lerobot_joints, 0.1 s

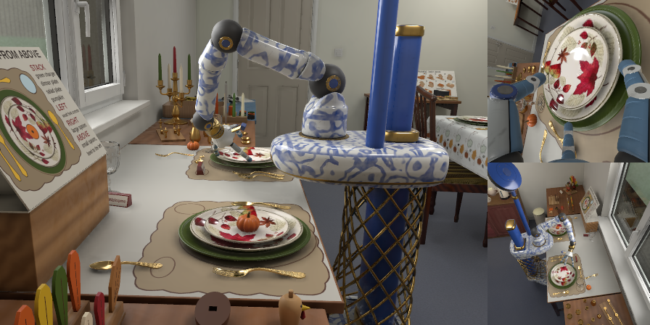R joints -11 62 -31 111 -40 43 -33, 345 -294 84, -44 -73 -52, 27 45 -85, 131, tips 0 -48 147, 76 43 144, -74 42 145. Torso joints 560. Base. Camera 323 1382 457, -1 -97 -25, -100 0 2
{"j1.pos": -10.9, "j2.pos": 62.0, "j3.pos": -31.4, "j4.pos": 110.5, "j5.pos": -39.6, "j6.pos": 43.4, "j7.pos": -33.1, "grip.pos": 92, "thumb_x.pos": 0.0, "thumb_y.pos": -48.3, "thumb_z.pos": 147.3, "index_x.pos": 76.0, "index_y.pos": 43.1, "index_z.pos": 143.7, "middle_x.pos": -74.2, "middle_y.pos": 42.1, "middle_z.pos": 145.0, "t1.pos": 559.8, "forward.pos": 0.0, "left.pos": 0.0, "turn_left.pos": 0.0}

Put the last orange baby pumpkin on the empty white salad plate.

{"j1.pos": -11.2, "j2.pos": 58.7, "j3.pos": -30.2, "j4.pos": 111.0, "j5.pos": -38.4, "j6.pos": 44.8, "j7.pos": -34.8, "grip.pos": 99, "thumb_x.pos": 0.0, "thumb_y.pos": -71.3, "thumb_z.pos": 147.3, "index_x.pos": 71.0, "index_y.pos": 41.1, "index_z.pos": 146.7, "middle_x.pos": -71.5, "middle_y.pos": 41.0, "middle_z.pos": 146.2, "t1.pos": 559.9, "forward.pos": 0.0, "left.pos": -0.1, "turn_left.pos": 0.0}
